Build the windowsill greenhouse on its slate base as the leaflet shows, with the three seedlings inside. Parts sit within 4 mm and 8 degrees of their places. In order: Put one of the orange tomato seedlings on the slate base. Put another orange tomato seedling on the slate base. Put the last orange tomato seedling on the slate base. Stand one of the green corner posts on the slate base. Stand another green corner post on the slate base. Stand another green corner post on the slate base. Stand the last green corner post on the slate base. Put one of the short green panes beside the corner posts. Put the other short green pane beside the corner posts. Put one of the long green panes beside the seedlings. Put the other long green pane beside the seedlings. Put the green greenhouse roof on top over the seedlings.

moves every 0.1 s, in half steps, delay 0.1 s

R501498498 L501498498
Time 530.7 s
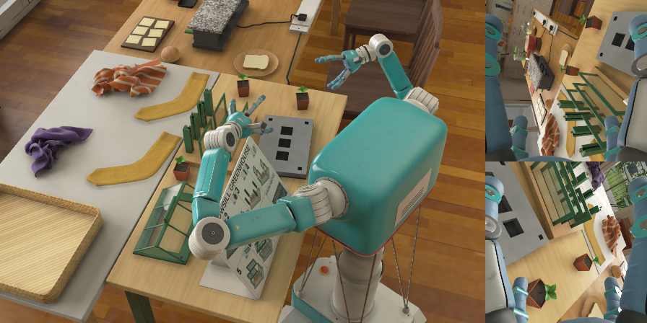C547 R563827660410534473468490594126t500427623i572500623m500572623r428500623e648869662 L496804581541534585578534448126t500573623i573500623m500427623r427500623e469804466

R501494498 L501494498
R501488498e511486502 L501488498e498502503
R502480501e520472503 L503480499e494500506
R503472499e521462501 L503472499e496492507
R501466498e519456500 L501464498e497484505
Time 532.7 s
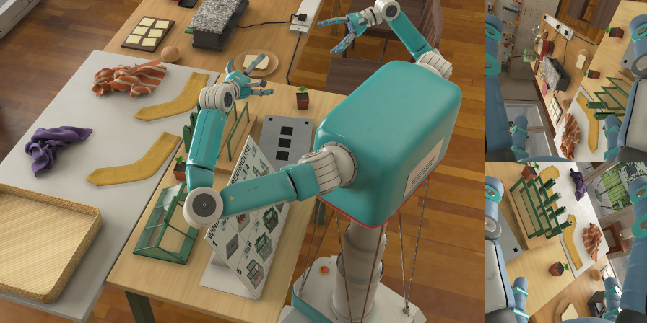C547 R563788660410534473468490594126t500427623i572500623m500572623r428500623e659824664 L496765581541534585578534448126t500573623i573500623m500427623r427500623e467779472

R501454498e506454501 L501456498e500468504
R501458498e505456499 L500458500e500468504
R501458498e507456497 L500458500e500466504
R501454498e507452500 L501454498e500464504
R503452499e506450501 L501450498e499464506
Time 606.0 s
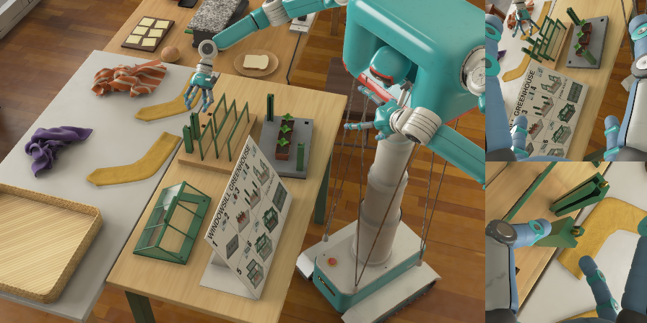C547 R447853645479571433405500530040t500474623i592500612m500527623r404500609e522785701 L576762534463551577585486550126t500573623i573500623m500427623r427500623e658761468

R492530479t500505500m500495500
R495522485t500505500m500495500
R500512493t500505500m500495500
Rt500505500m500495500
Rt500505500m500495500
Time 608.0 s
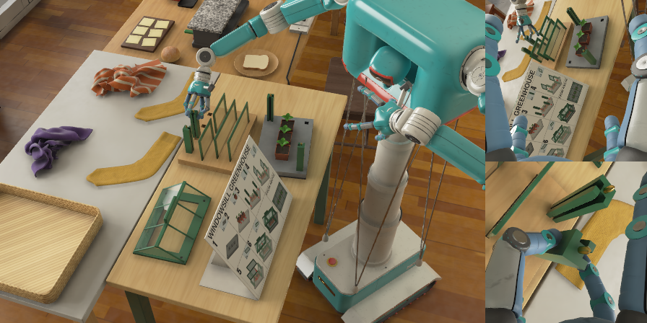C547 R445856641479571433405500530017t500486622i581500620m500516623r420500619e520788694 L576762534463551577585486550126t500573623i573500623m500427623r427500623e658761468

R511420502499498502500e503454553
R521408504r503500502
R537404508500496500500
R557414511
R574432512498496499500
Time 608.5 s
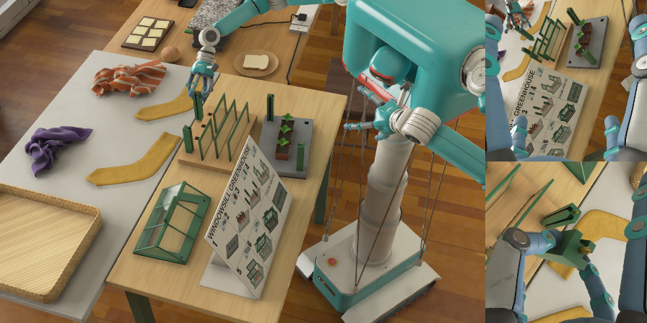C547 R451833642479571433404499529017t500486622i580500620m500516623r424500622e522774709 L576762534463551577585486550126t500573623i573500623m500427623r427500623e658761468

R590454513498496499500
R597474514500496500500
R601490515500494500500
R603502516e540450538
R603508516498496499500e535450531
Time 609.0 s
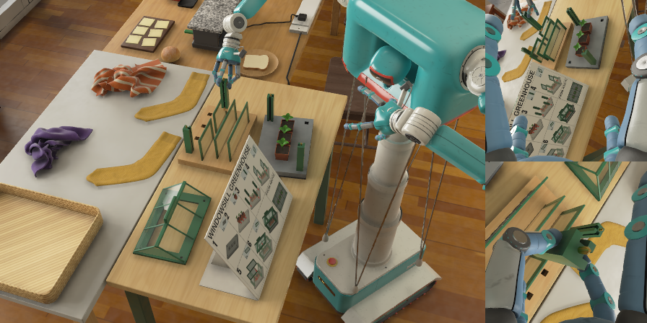C547 R477825646482571432403500526017t500486622i580500620m500516623r424500622e533758726 L576762534463551577585486550126t500573623i573500623m500427623r427500623e658761468

R600512516500496500500
R600512516500496500500
R602512517500496500500
R602512517500496500500
R600512516500496500500
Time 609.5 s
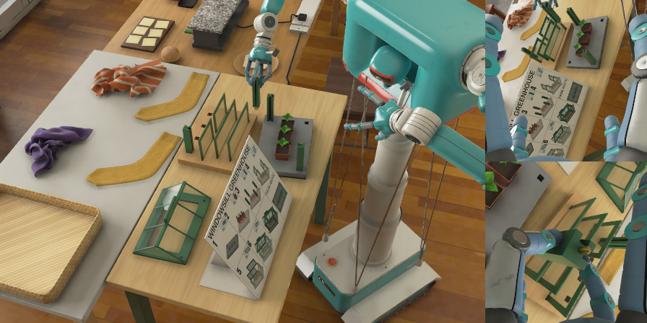C547 R505829651484571431403500523017t500486622i580500620m500516623r425500622e543745734 L576762534463551577585486550126t500573623i573500623m500427623r427500623e658760468

R600512516500496500500
R602512517500496500500
R601512519501496498500
R599520518501496498500
R595532518500496500500e533524515
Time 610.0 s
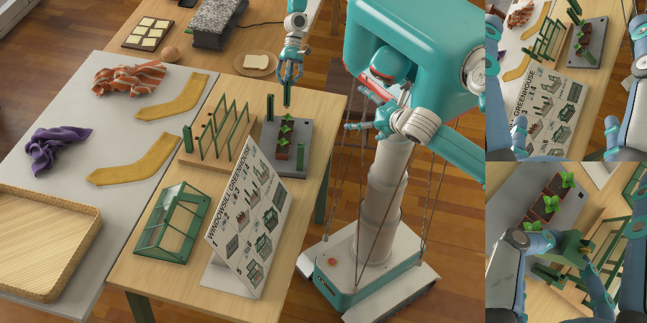C547 R533832656487571431402500519017t500486622i580500620m500516623r425500622e549738737 L576762534463551577585486550126t500573623i573500623m500427623r427500623e658760468

R578548515
R561568511500498500500
R538572507500496500500
R520560503
R508538502
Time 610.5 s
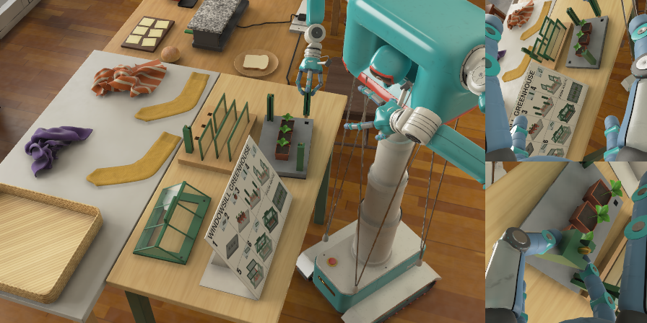C547 R550848658488570430401500516017t500486622i580500620m500516623r425500622e561753741 L576762534463551577585486550126t500573623i573500623m500427623r427500623e658760468

R502514501501500498500
Rm500468477
hold
hold
hold
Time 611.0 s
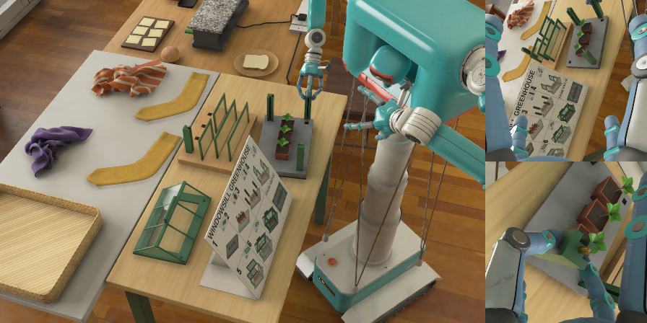C547 R551852658489571430401500516017t500486622i580500620m500516623r425500622e564758741 L576762534463551577585486550126t500573623i573500623m500427623r427500623e658760468

R500500500500504500500
R500504500499508502500
R500506500
R500508500500502500500
R500516500
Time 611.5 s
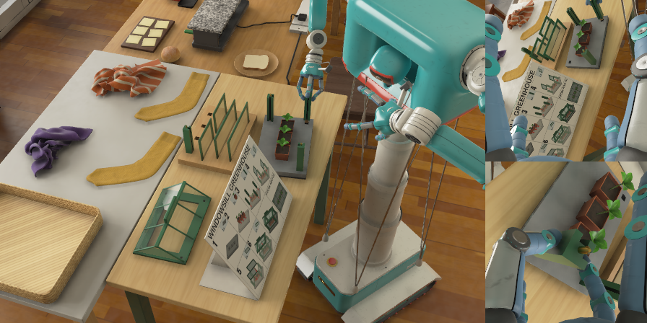C547 R550853658486570430402500520017t500486622i580500620m500516623r425500622e564759740 L576762534463551577585486550126t500573623i573500623m500427623r427500623e658760468

R500522500
R500522500
R501518503
R501508503
hold
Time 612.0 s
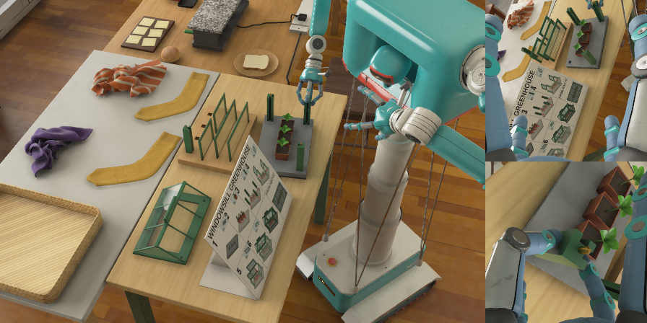C547 R550859658486570430402500520017t500486622i581500620m500516623r425500622e570765740 L576762534463551577585486550126t500573623i573500623m500427623r427500623e658760468

hold
hold
Rt500511494i502500499m500482490
Rt500501500i501500500m500499500
Rt500499500m500501500
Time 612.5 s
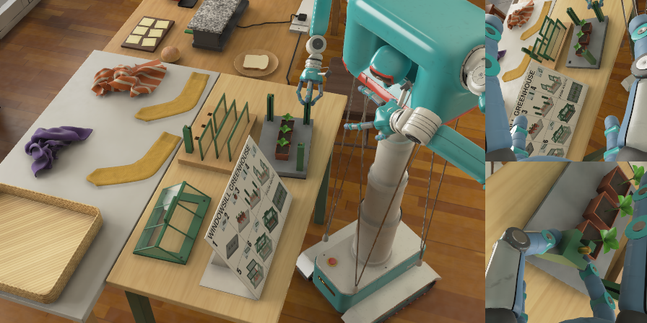C547 R550859658486570430402500520018t500485622i581500620m500516623r425500622e571766740 L576762534463551577585486550126t500573623i573500623m500427623r427500623e658760468

Rt500497500m500502500
Rt500497499m500503499
Rt500492500i504500497m500508500r494500497
Rt500488500i509500494m500512500r488500494
Ri511500492r487500492
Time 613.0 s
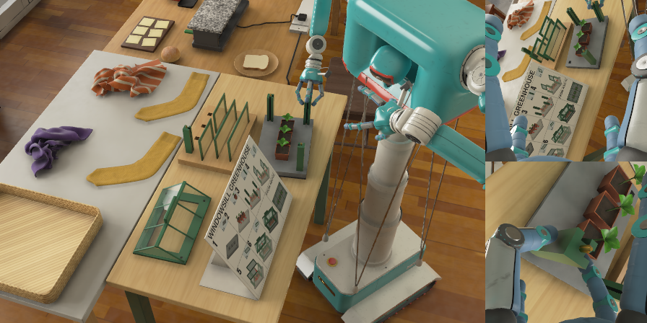C547 R550859658486571431402500520030t500479623i582500619m500522623r422500621e571766740 L576762534463551577585486550126t500573623i573500623m500427623r427500623e658760468

Ri511500492m500506500r489500493
Ri507500494
Ri506500495r495500496
Ri503500497
R500484500i503500497r497500497
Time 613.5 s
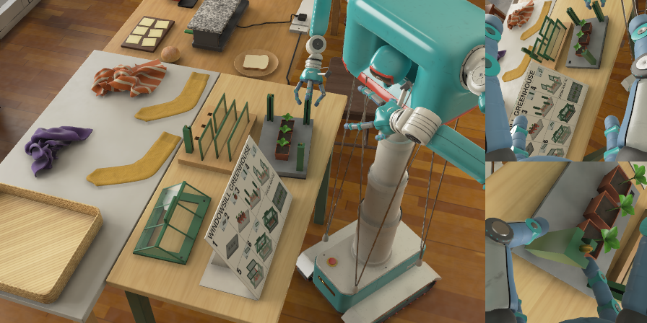C547 R550859658486571431402500520046t500470623i594500611m500530623r410500614e571766740 L576762534463551577585486550126t500573623i573500623m500427623r427500623e658760468

R501458498i502500498r497500497
R494434499502500501500r496500497
R477416500503502499500
R450424498504502498500
R421456494505502499500r497500497
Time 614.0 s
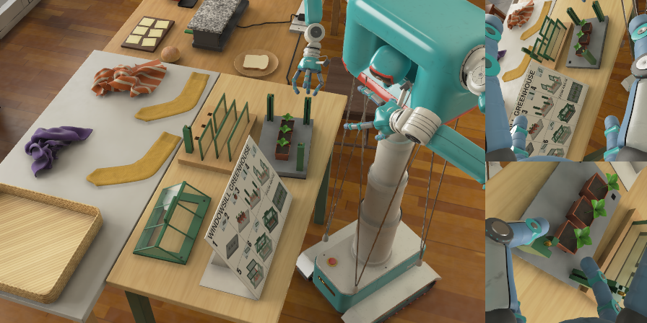C547 R546844658485572432402500521046t500470623i596500609m500530623r408500612e555750739 L576762534463551577585486550126t500573623i573500623m500427623r427500623e658760468

R401482494505502499500r497500497
R391494494505502499500r497500497
R393498496505502499500r498500498
R396498493505504499500
R402496492505504499500
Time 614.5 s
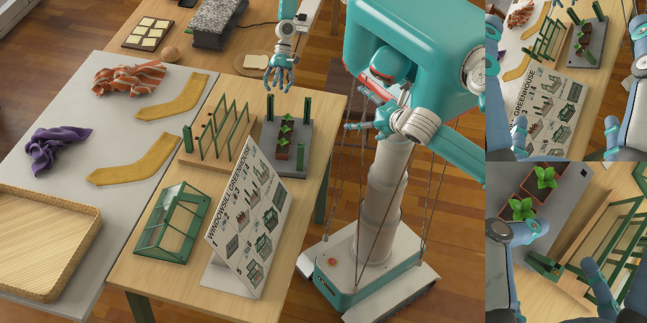C547 R518841657485576436403500523046t500470623i596500609m500530623r408500612e541742733 L576762534463551577585486550126t500573623i573500623m500427623r427500623e658760468

R411496488505502499500r496500496
R415496486505502499500e462506474
R409496480507502500500e463518473
R402498476507502500500e460524469
R398496468505504499500e457534462
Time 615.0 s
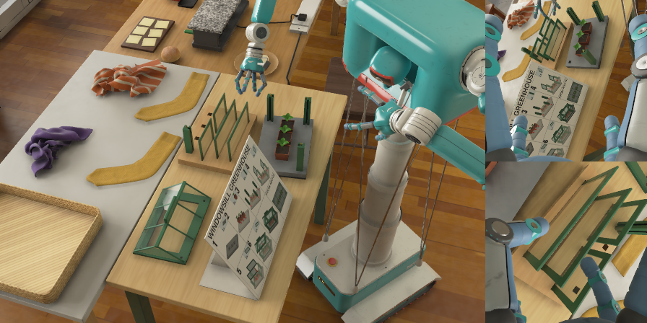C547 R493841653485580441403500525046t500470623i596500609m500530623r408500612e529744725 L576762534463551577585486550126t500573623i573500623m500427623r427500623e658761468

R397494461507504497500
R401498459508502498500
R403498455507502500500
R403496452505504499500
R404496451505504499500
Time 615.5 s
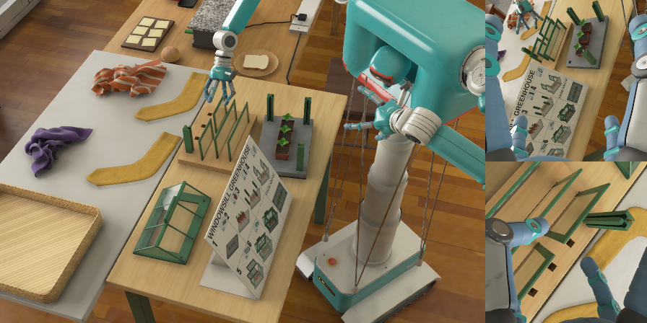C547 R465841641485584447404501527046t500470623i596500609m500530623r408500612e518755713 L576762534463551577585486550126t500573623i573500623m500427623r427500623e658761468

R405504452507502500500
R410514455507502500500
R436528466
R467538485502502501500
R488526497502502501500
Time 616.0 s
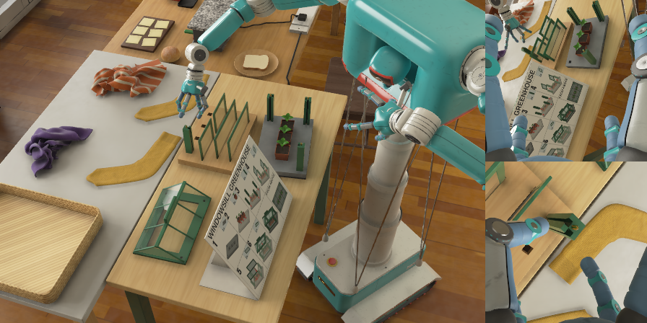C547 R443847630486586452404501529046t500470623i596500609m500530623r408500612e507768690 L576762534463551577585486550126t500573623i573500623m500427623r427500623e658761468

R497508501
R501498503
hold
hold
hold
R499512497t500504501m500495500
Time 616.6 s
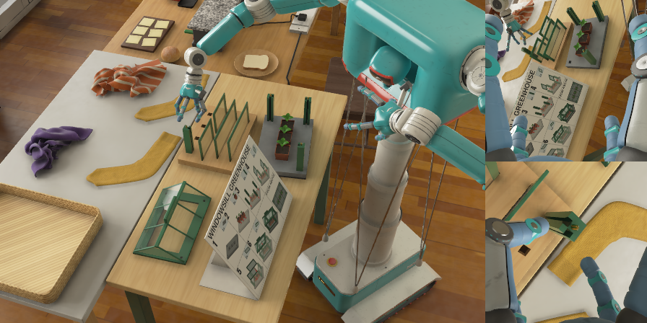C547 R442849630485587452404500530046t500470623i596500609m500530623r408500612e507770686 L576762534463551577585486550126t500573623i573500623m500427623r427500623e658761468

R496526491
R493534484500502500500t500504500m500495500
R491536480t500505500m500495500
R494532480t500506500m500495500
R498522485m500495500
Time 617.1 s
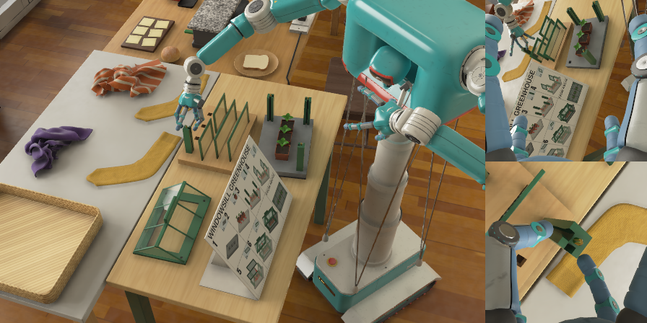C547 R440858626485587452405500530035t500476623i596500609m500524623r408500612e507776678 L576762534463551577585486550126t500573623i573500623m500427623r427500623e658761468

R500510493t500505500m500495500
Rt500505500m500495500
Rt500505500m500495500
Rt500505500m500495500
Rt500501500m500499500
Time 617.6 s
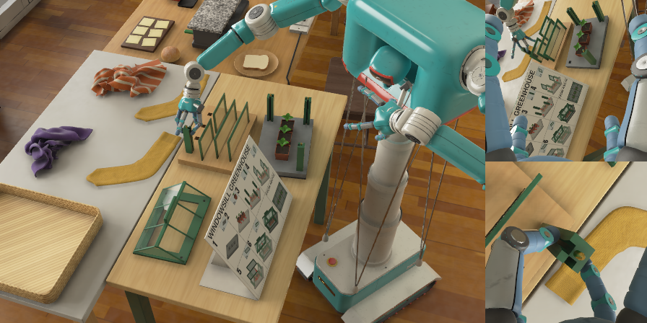C547 R440860624485587452405500530022t500483624i596500609m500518624r408500612e507779673 L576762534463551577585486550126t500573623i573500623m500427623r427500623e658761468

Rt500509495i498500502m500487493r497500497
Rt500517489i495500504m500475484r499500499
Rt500523485m500468477r502500502
R502494501i495500504r504500503
R502476501499500502500i495500504r504500503
R502454501t500521487i495500504r504500503e489464538
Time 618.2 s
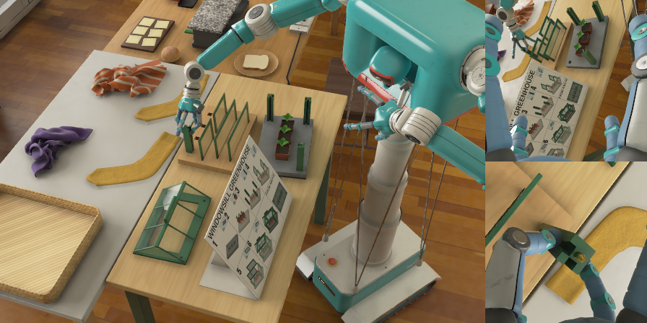C547 R440860624485587452405500530017t500486622i591500612m500516622r410500614e507779673 L576762534463551577585486550126t500573623i573500623m500427623r427500623e658761468

R502434501i494500504r504500502e486450543
R502418501500498500500i494500504r503500502e490448543
R504404500i494500504e492442544
R507392500500496500500i494500503r504500502
R511388502i496500502r503500502
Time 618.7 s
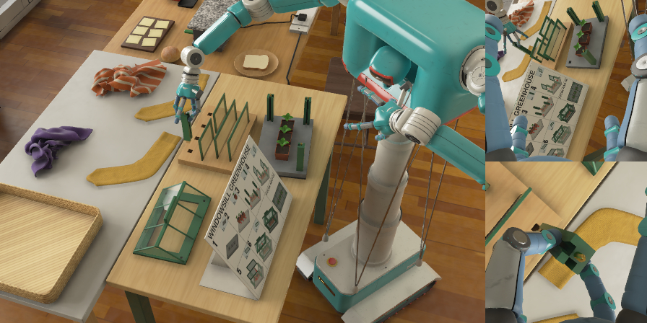C547 R440841624484586452405499530017t500486622i584500618m500516622r415500618e505766685 L576762534463551577585486550126t500573623i573500623m500427623r427500623e658761468

R513386501498496499500
R518388501498496499500i497500501r503500501
R527392502501496498500i497500502r501500500
R545404504501496498500e514438539
R563426504500494500500i497500501r503500501e525444548
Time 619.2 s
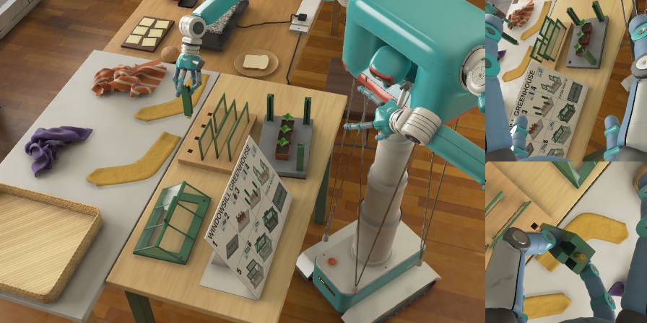C547 R444812625486587452404500527017t500486622i578500621m500516622r420500620e505748696 L576762534463551577585486550126t500573623i573500623m500427623r427500623e658761468

R581478505i499500500e527468547
R588530505500496500500e524488538
R586560496499496497500i499500500r503500501e516502524
R581568486498496499500
R578572480500496500500
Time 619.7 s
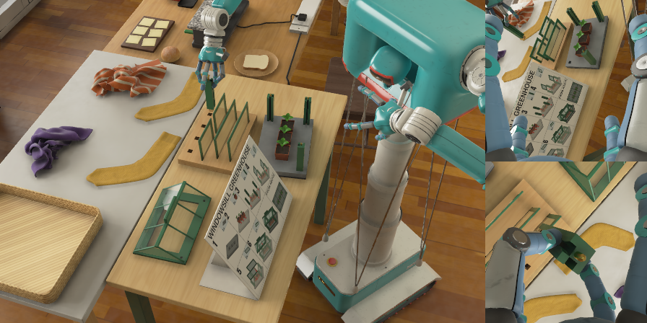C547 R465810625488587451403500523017t500486622i576500622m500516622r423500621e512740706 L576762534463551577585486550126t500573623i573500623m500427623r427500623e658761468

R577572474500496500500
R574570470500496500500
R575570466501496498500
R573572460499496497500
R572570459500496500500
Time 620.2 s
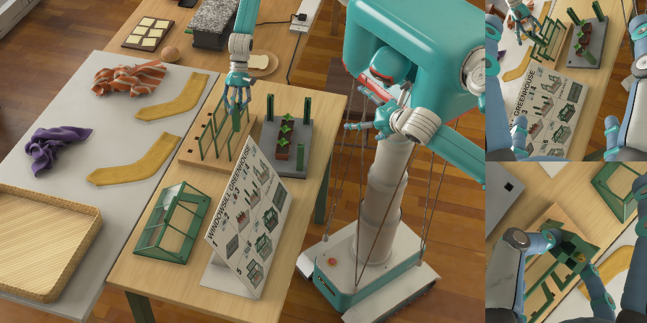C547 R486830617490587451402500519017t500486622i575500622m500516622r425500622e511750704 L576762534463551577585486550126t500573623i573500623m500427623r427500623e658761468

R570570458
R565564458500498500500
R551550466500498500500
R536536475
R520518486
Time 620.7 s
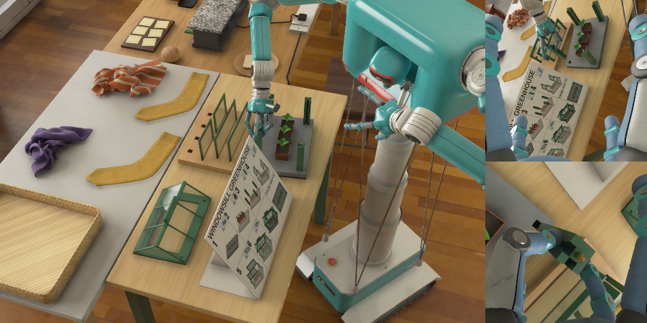C547 R504849606492587451401500517017t500486622i575500622m500516622r425500622e511769697 L576762534463551577585486550126t500573623i573500623m500427623r427500623e658761468

hold
hold
hold
hold
R493506503499498502500
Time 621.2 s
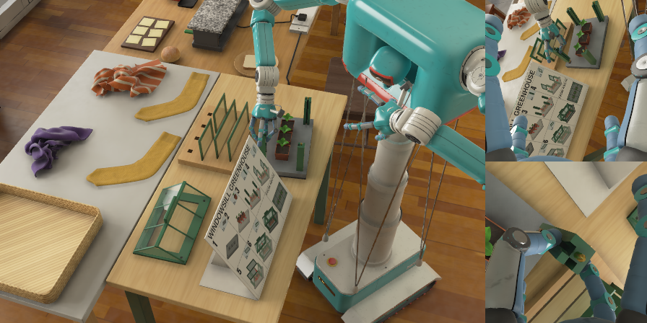C547 R506851604492587451401500516017t500486622i575500622m500516622r425500622e512773695 L576762534463551577585486550126t500573623i573500623m500427623r427500623e658761468

R489514507
R494516506
R499512502
R500516500
R502520501
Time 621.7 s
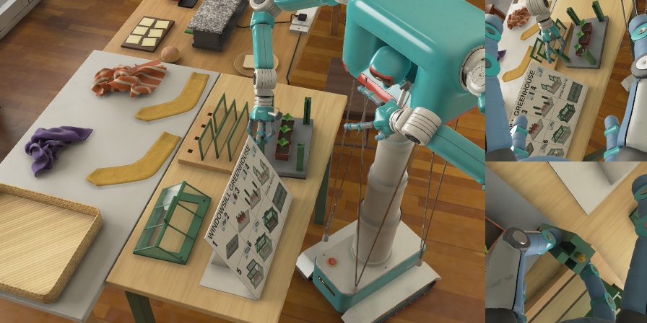C547 R504855605492586450401500516017t500486622i575500622m500516622r425500622e512774695 L576762534463551577585486550126t500573623i573500623m500427623r427500623e658761468

R502520501502500501500
R502518501
R502510501
hold
hold
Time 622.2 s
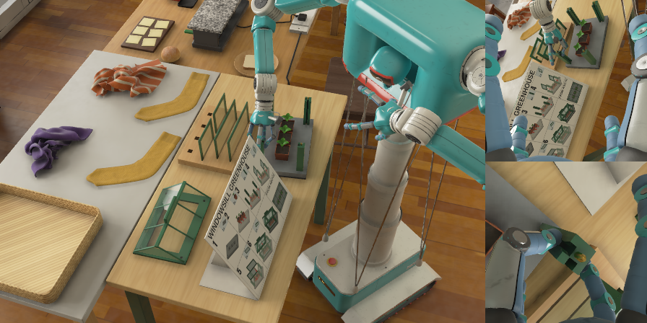C547 R505860605491587451401499515017t500486622i575500622m500516622r425500622e513777694 L576762534463551577585486550126t500573623i573500623m500427623r427500623e658761468

hold
Rt500516491m500476485
Rt500501501m500490497r501500501
Rt500473507i499500501m500521506r502500501
Rt500450503i498500501m500549503
Rt500453500m500553501r502500501
hold
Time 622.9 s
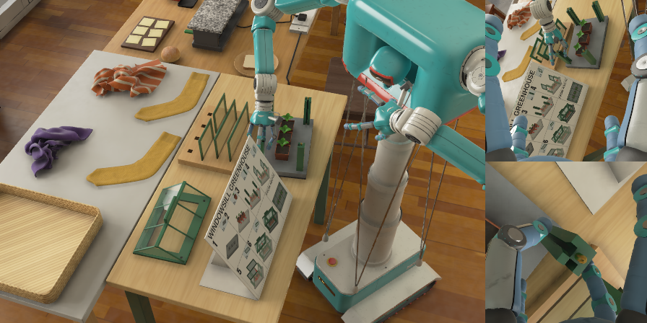C547 R505860605492587451401499516054t500463629i574500622m500531628r426500622e513777694 L576762534463551577585486550126t500573623i573500623m500427623r427500623e658761468

Rt500483496m500521495
Rt500490497
Rm500505498
Rt500496498
Rt500499499
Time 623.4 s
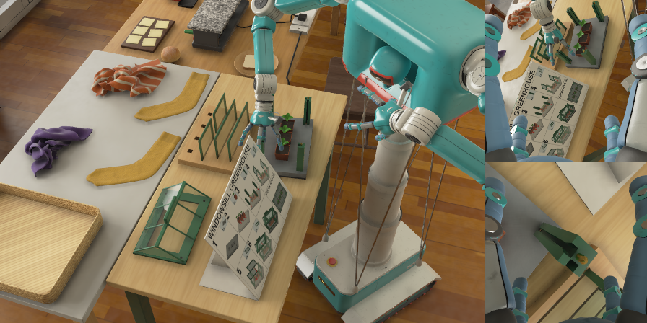C547 R505860605492587451401499516126t500428624i573500623m500572624r427500623e513777694 L576762534463551577585486550126t500573623i573500623m500427623r427500623e658761468

hold
Rt500501500
hold
hold
R500486500t500507500i493500500m500494500r506500500
R502474501t500513500i487500500m500488500r512500500
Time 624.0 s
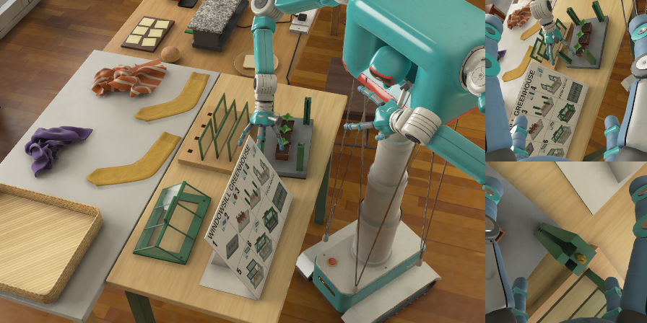C547 R505860605492587451401499516126t500427623i573500623m500573623r427500623e513777694 L576762534463551577585486550126t500573623i573500623m500427623r427500623e658761468

R502460501t500512500i488500500m500489500r512500500e490472505
R501450503500498500500t500510500i489500500m500490500r511500500
R494444506500494504500t500506500i489500500m500490500r511500500
R488442509499490509500t500505500i488500500m500489500r511500500
R471456517499488509500t500505500i489500500m500490500r511500500
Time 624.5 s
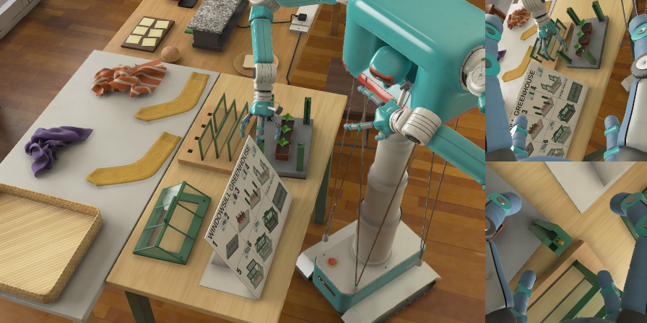C547 R504848605491586450401497513099t500444623i555500623m500556624r445500623e511770696 L576762534463551577585486550126t500573623i573500623m500427623r427500623e658761468

R456474527499488509500t500505500i488500500m500489500r511500500
R449492530498486511500t500507500i488500500m500489500r512500500
R448502532499484513500t500508500i488500500m500489500r512500500
R448508532499486513500t500509500i488500500m500488500r512500500
R446508531499486513500t500508500i488500500m500488500r512500500
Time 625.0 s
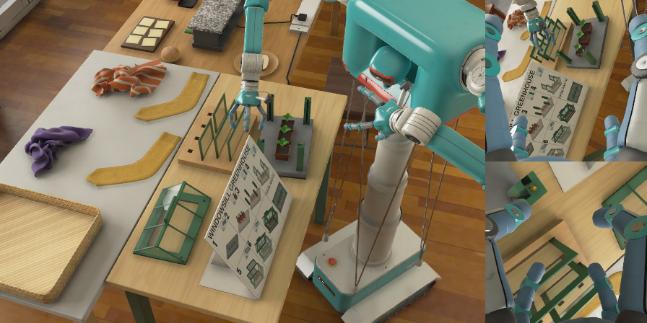C547 R491844613489585449401487499075t500453623i538500623m500541624r461500623e510760700 L576762534463551577585486550126t500573623i573500623m500427623r427500623e658761468

R448508532500484512500t500511500i487500500m500487500r512500500
R448508532502482513500t500512500i494500500m500488500r508500500
R445508532501484514500t500512500i494500500m500494500r506500500e494486494
R445508532499484513500t500512500m500495500r504500500
R447508533499484513500t500503499i492500498m500493498r507500498
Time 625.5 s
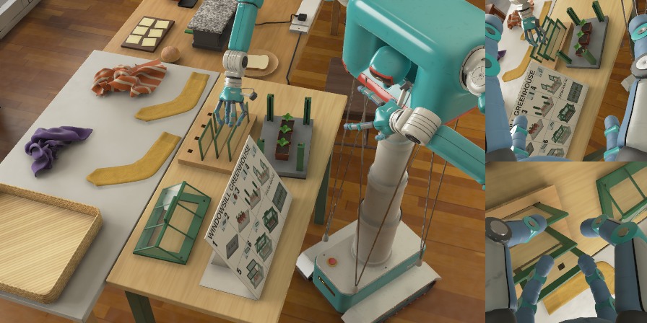C547 R476847621487583447404475485044t500469623i526500623m500526624r474500624e508755699 L576762534463551577585486550126t500573623i573500623m500427623r427500623e658761468

R450510533499484513500t500510496i483500493m500482493r518500493
R447508533499484513500t500503499i496500498m500496498r504500498
R448508532500486512500t500510497i490500496m500490495r510500496
R453508527501488510500t500498502i509500503m500509503r491500503
R460506523499490509500t500498502r492500503
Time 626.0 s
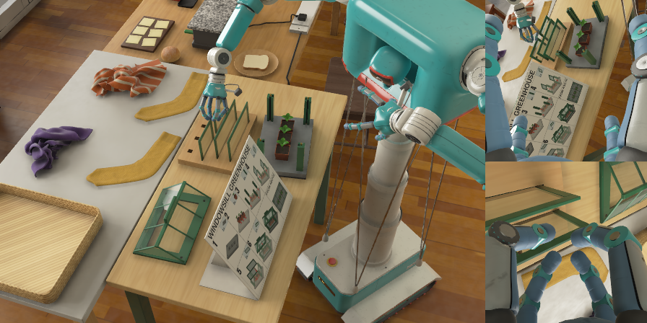C547 R461850630486582444411465472022t500479621i514500620m500515619r485500620e511763701 L576762534463551577585486550126t500573623i573500623m500427623r427500623e658761468

R470504519500492507500
R482502515t500499501i505500502
R491498506
R499498502499500502500
hold
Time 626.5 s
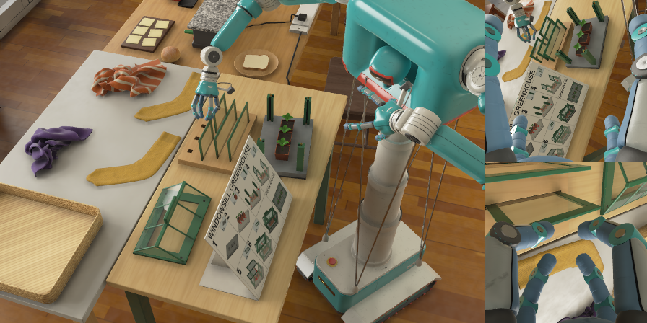C547 R455851634485581443414462468034t500476623i523500623m500523623r477500623e512768699 L576762534463551577585486550126t500573623i573500623m500427623r427500623e658761468

hold
R503510490t500504500i496500500m500497500r503500500
R507524481500498500500t500505500i495500500m500496500r504500500
R505536477t500505500i495500500m500496500r504500500
R501542479t500505500i494500500m500496500r504500500
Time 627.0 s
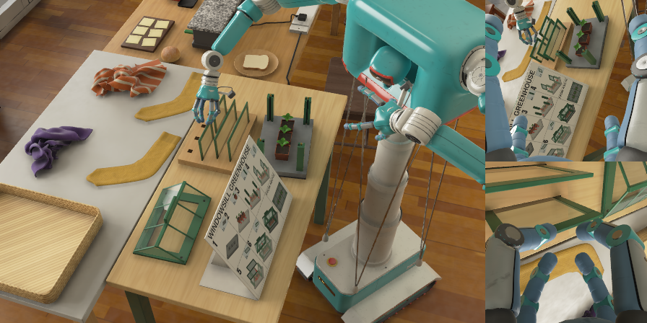C547 R456855631486581443414461467028t500480623i521500623m500521623r479500623e512771698 L576762534463551577585486550126t500573623i573500623m500427623r427500623e658761468

R500536484t500505500i495500500m500496500r504500500
R500526488t500505500i494500500m500496500r504500500
R499514495t500505500i494500500m500495500r505500500
Rt500505500i494500500m500495500r505500500
Rt500505500i494500500m500495500r505500500
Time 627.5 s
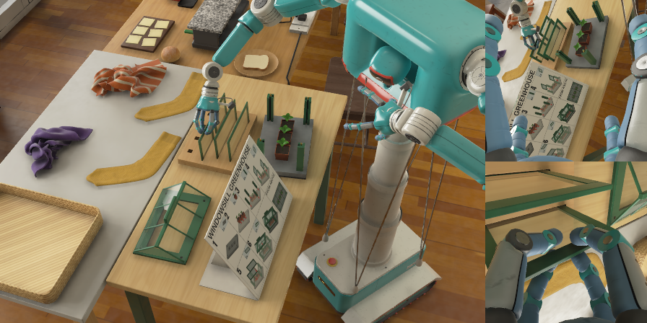C547 R455863627486581443414461467015t500487623i513500624m500516623r484500623e512778691 L576762534463551577585486550126t500573623i573500623m500427623r427500623e658761468

R502496501t500505500i494500500m500495500r505500500
Rt500505500i494500499m500495500r505500500
Rt500501499i497500498m500498499r501500499
Rt500509494i485500491m500486492r513500492
Rt500517488i475500481m500475482r525500482
R502494501t500522484i469500474m500469476r531500476e494490499
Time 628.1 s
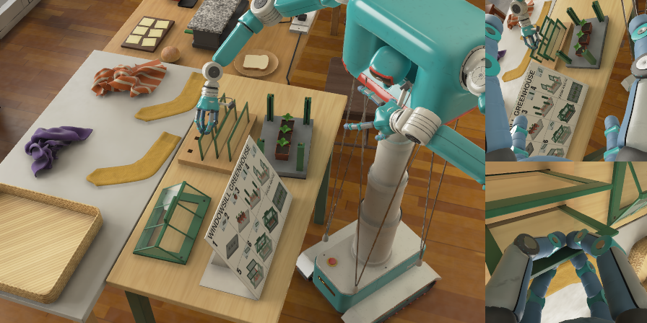C547 R455863627486581443414461467007t500491623i508500623m500511623r489500623e512778691 L576762534463551577585486550126t500573623i573500623m500427623r427500623e658761468

R502476501m500471477r528500478e490474508
R500456500e493466519
R503438499502492501500m500472478
R503426499502480501500
R505414496502472501500
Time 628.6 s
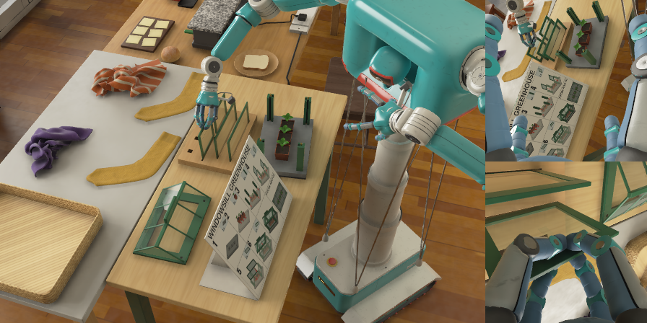C547 R455855627487581443415461465003t500493622i507500623m500509622r491500622e510771694 L576762534463551577585486550126t500573623i573500623m500427623r427500623e658761468

R509412494502466501500
R514414488501462503500
R522422483501462503500
R525430478502464501500e488464493
R533440473502464501500
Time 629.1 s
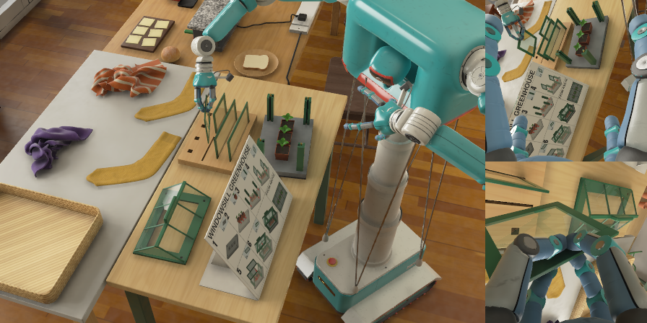C547 R459833624504582442431460439003t500493622i507500623m500509622r491500622e508760697 L576762534463551577585486550126t500573623i573500623m500427623r427500623e658761468

R541450467501462503500
R547464461501464503500
R551476458502464501500
R553486460502462501500
R555490459502462501500
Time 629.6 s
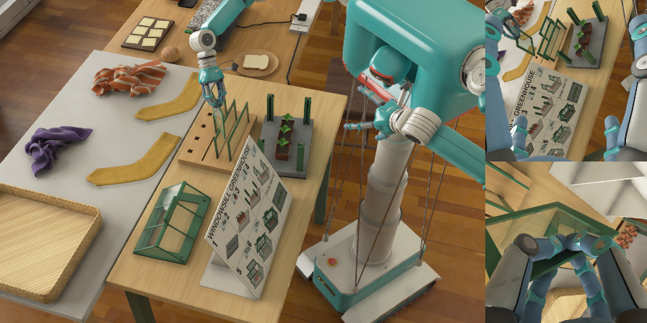C547 R470821615522583448457460419003t500493622i507500623m500509622r491500622e505755694 L576762534463551577585486550126t500573623i573500623m500427623r427500623e658761468

R558490463501464503500
R559490468501464503500
R562488472501464503500e490494478
R566488477502462501500
R568488481503464502500
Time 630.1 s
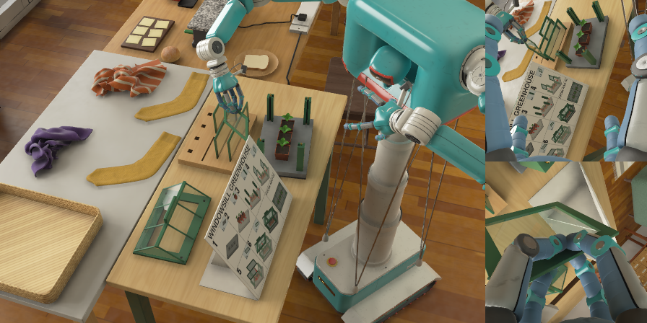C547 R486819605537584459489461409003t500493622i507500623m500509622r491500622e503756687 L576762534463551577585486550126t500573623i573500623m500427623r427500623e658761468

R570490484502464504500
R573490491501464503500
R577488493502464501500
R579490494502464501500
R582496496502462501500
